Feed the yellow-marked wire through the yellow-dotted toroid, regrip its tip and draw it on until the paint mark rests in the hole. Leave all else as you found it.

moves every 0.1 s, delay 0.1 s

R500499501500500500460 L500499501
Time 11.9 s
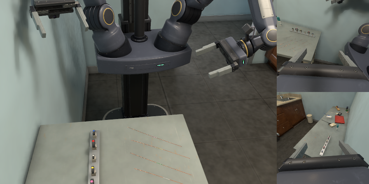C539 R451577408544549425417491445110e442525525 L557616431407534485479486597110e597542495

R502501500499500498460
R506504498499501496460
R513510494499503492500
R521516490500506487500
R525520488502508484460
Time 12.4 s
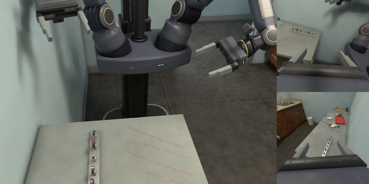C539 R454578407546546424416495447098e440525524 L557616431407534485479486597110e597542495

R527523488505509483467
R526523490508510484500
R524522491510510486500
R523522492511511487500
R522521492512511488500
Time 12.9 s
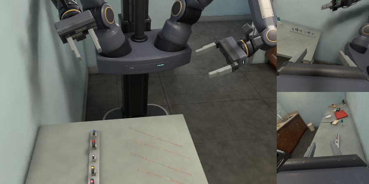C539 R468591400544542421411527464050e433526514 L557616431407534485479486597110e597542495

R520520493513511489500
R517518493513512490500
R515516495512511492500
R511512497510508494500
R509510498508507495500e502501486
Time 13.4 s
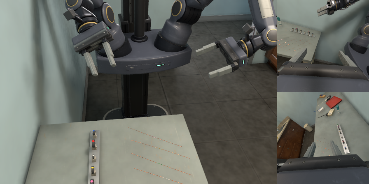C539 R478601396537553424412547490050e429527502 L557616431407534485479486597110e597542495

R509510498507507496500
R512512497509508495500
R512515495512511493500
R513516495513513492500
R514517496514513492500
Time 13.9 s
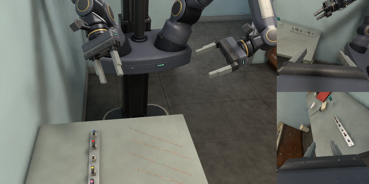C539 R483608394531563429418555513050e430528494 L557616431407534485479486597110e597542495

R513517497513514493500
R512516497513514493500
R513516497513514493500
R512516496513513493500
R512516496513514493500e506509473
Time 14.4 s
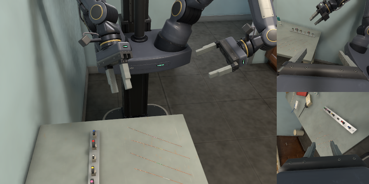C539 R490616392523575438432558545050e433531481 L557616431407534485479486597110e597542495

R512516496513515493500
R511516497512515493500
R512516497512515493500
R511515497511514493500
R511515496511515492500
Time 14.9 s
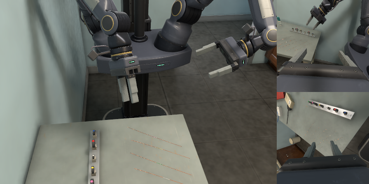C539 R496624390519584450452552570050e438535469 L557616431407534485479486597110e597542495

R510516496511515492500
R510516496510515492500
R510516495510515492500
R511515495509515491500
R511516495509516490500
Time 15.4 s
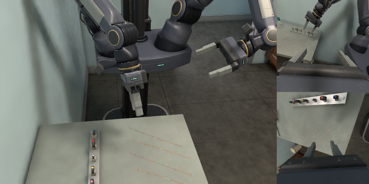C539 R502633387519591463483540590050e442541459 L557616431407534485479486597110e597542495

R510516495508516490500
R510517494508516489500
R510517493507515489500
R509516493506514489500
R508514493505513489500
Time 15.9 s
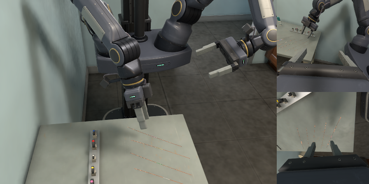C539 R508642384527592470515527595050e445547451 L557616431407534485479486597110e597542495

R507512494504511490500
R506509495503508491500
R504506498502505494500
R502504499501503496500
R501501500500502498500
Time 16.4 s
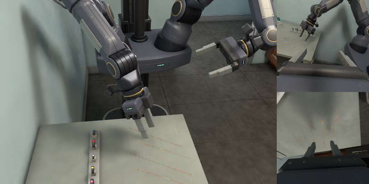C539 R511648381536589471533517593050e445552446 L557616431407534485479486597110e597542495

hold
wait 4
R499498502
hold
hold
hold
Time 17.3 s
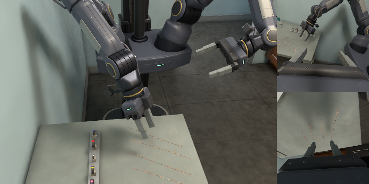C539 R511648381536588471535517592050e444553446 L557616431407534485479486597110e597542495

R500501500502500502464
R501504499504501505500
R503508499508501509500
R503510498511502512500
R503511497512502514500
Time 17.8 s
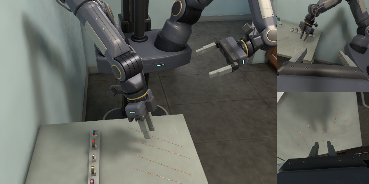C539 R512650380528593477534512593022e448554444 L557616431407534485479486597110e597542495

R503512497512502515500
R503514498513501515500
R503514498512501514500
R502515499508501510500
R501515500504501506500
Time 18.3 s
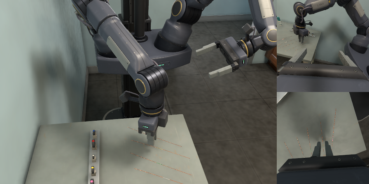C539 R513657378503600498535501594014e465565436 L557616431407534485479486597110e597542495

R500512501502500502500
R499509500
R499505500
R499502501
hold
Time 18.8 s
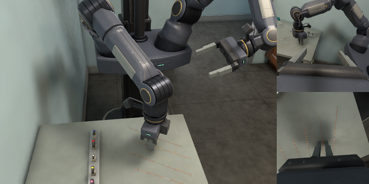C539 R513662378500600500535500594014e469571434 L557616431407534485479486597110e597542495

hold
hold
R500501501
R500502501500500500486
hold
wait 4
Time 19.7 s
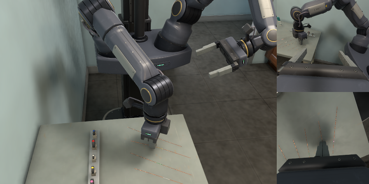C539 R514662378500600500535500594000e469571434 L557616431407534485479486597110e597542495

hold
R498499500
R497494498499499500500
R492486493497496501500
R488479487494493502500
R484480481491489503500
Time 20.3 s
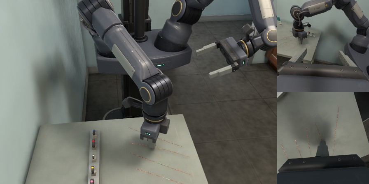C539 R513661378500600499534501594000e468570435 L557616431407534485479486597110e597542495

R483486479489486503500
R482492478488484502500
R481495478487484502500
R479496476487484501500
R478497476487485501500
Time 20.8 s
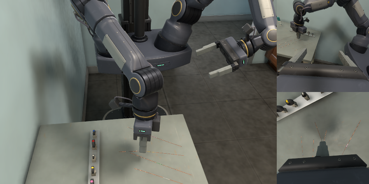C539 R505654367498598482512518598000e463565436 L557616431407534485479486597110e597542495

R476499476489487500500
R477500480492490500500
R481500485495494499500
R487500491497497499500
R492500496
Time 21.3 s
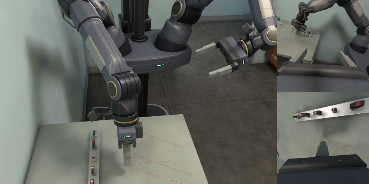C539 R494654355504593464490536593000e454565436 L557616431407534485479486597110e597542495

R495500498
hold
hold
hold
R500500500499504500500
R500501500499508500500
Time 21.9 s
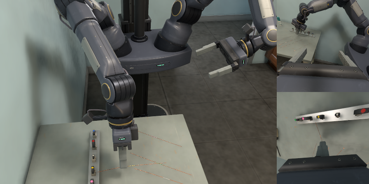C539 R491654353505593463489537592000e452566436 L557616431407534485479486597110e597542495

R500503500500513500500
R498504499500516500500
R496503499500513500500
R493501499500508500500
R491499500
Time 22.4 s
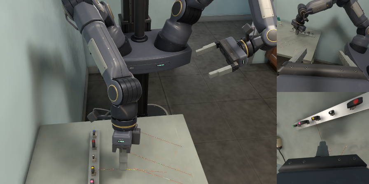C539 R491656352498593462507538592000e458566436 L557616431407534485479486597110e597542495

R490499500
R488499500500500501500
R486499500500500502500
R484499499501500504500
R483500499501500505500
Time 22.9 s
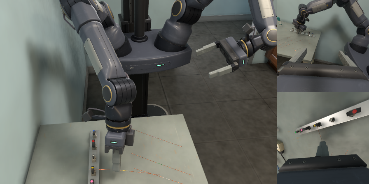C539 R486656352495593463510538592000e456566436 L557616431407534485479486597110e597542495

R484502499501500507500
R486503500500500509500
R491502500500499508500
R494501500500500506500
hold
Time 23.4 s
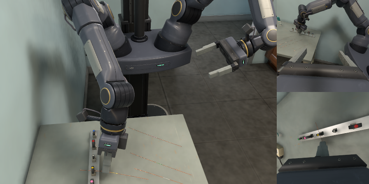C539 R478657351484592464505537593000e457567435 L557616431407534485479486597110e597542495

R499500501500500501500
hold
hold
R500499501500500500526
hold
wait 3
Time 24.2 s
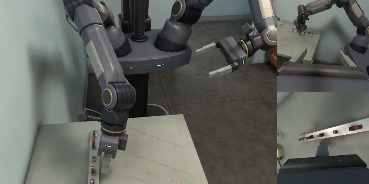C539 R478657351481591464504537593004e458567435 L557616431407534485479486597110e597542495

hold
hold
hold
hold
hold
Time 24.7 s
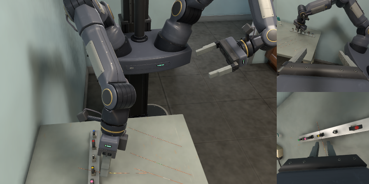C539 R478657351481591464504537593026e458567435 L557616431407534485479486597110e597542495

hold
hold
hold
hold
hold
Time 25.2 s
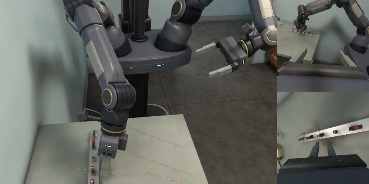C539 R478657351481591464504537593026e458567435 L557616431407534485479486597110e597542495

hold
hold
hold
R499494502500501502500
R497488504500501504500
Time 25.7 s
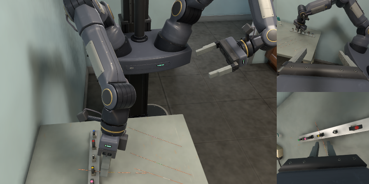C539 R478657351481591464504537593026e458567435 L557616431407534485479486597110e597542495

R491480504500500509500
R482479504500499513500
R473483501500496515500
R466492499500494515500
R467503496499494513500
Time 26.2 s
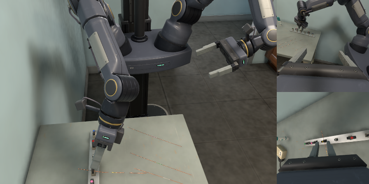C539 R470649351465586463494537593026e461563437 L557616431407534485479486597110e597542495

R473510494499495510500e504506497
R482513495499496506500e504509495
R490512496499498503500
R496508499
R498504500500500501500
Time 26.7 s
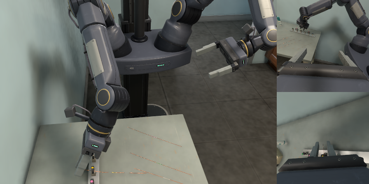C539 R460654349457581459483537591026e461565436 L557616431407534485479486597110e597542495

hold
R500501501
R500500501
hold
R499499501500500500474
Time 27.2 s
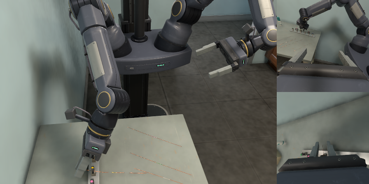C539 R459655348457580459483537591026e462567435 L557616431407534485479486597110e597542495

R500499501
hold
R500499501
hold
hold
hold
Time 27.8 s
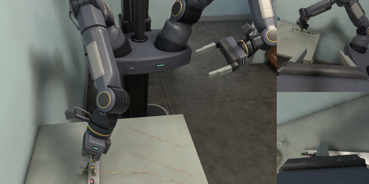C539 R459655348457580459483537591000e462567435 L557616431407534485479486597110e597542495

hold
R499499501
R497499501500500499500
R494499500500500498500
R489500499500499496500
R486501499501499495500
R483501499501499494500
R482501499501500493500
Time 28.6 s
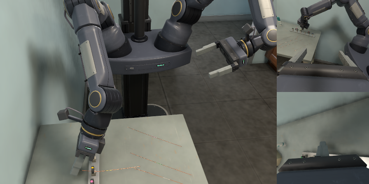C539 R456655348461583460484537591000e457566436 L557616431407534485479486597110e597542495

R482502499501500493500
R483502499501500493500
R487501499500500494500
R489501500500500495500
R493501501
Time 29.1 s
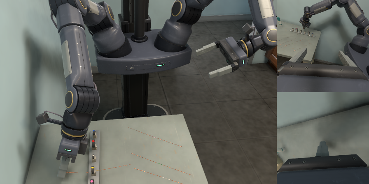C539 R447656347471587461488537592000e447567436 L557616431407534485479486597110e597542495

R496501501
R499500500500500499500
hold
hold
hold
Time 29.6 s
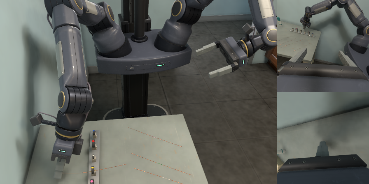C539 R445657346473588461489537592000e445567436 L557616431407534485479486597110e597542495

R500499501500500500540
hold
hold
hold
hold
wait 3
